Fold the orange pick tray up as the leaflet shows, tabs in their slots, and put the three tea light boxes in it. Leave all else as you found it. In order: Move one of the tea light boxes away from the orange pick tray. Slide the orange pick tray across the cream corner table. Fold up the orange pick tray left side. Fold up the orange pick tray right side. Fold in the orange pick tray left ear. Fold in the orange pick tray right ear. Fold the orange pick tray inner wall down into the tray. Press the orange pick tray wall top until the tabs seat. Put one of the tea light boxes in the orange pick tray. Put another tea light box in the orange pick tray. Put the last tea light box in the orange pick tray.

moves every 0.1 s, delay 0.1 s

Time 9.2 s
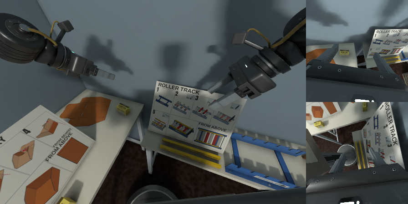C544 R556557304453586520547506588070e549461256 L470554353554568550568500427107e378531316 E505544

E636474
E611479
E577485
hold
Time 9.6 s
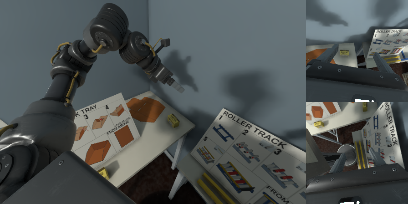C538 R584559265468586540584506554070e555463226 L533556351571568517524500403107e435533363 E534538

hold
hold
hold
hold
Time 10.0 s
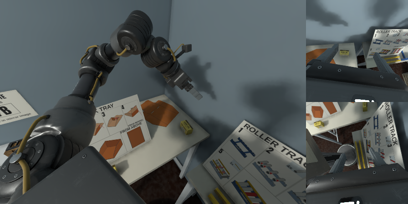C537 R586559260471586542587506548070e554463223 L541556348572568513518500402107e444533366 E538538

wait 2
Le497496499
Le490487496
Le485479493
Le484476491
Le484476490
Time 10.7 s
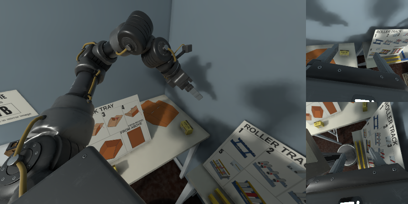C537 R586559260471586542587506548070e554463223 L541556348572568513518500402107e439526364 E538538

Le486477490
Le487476489
Le489476488
Le490476487
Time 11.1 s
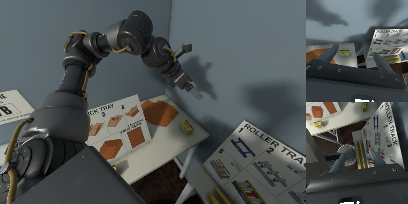C537 R586559260471586542587506548070e554463223 L541556348572568513518500402107e434517360 E538538

Le491476487
Le493477487
hold
hold
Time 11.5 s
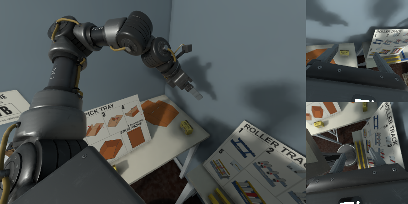C537 R586559260471586542587506548070e554463223 L541556348572568513518500402107e431509355 E538538

hold
R503499499501499501500 L500503501
R519495493504496505500e533502500 L502515504500499502500
R538493484507493509500e562507499 L505528508499498505500
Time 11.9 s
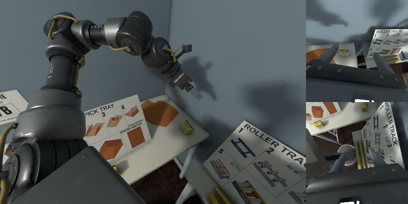C537 R587559259470585543587506549070e559463222 L541557348572568513518500402107e432509356 E538538

R552498475507494508500e570509491 L509540511499498507500
R555506470505497504500 L511546513499498507500
R550512466502501499500 L509547513499497507500e522513510
R544514462500504495500 L504546513498497507500e524514509
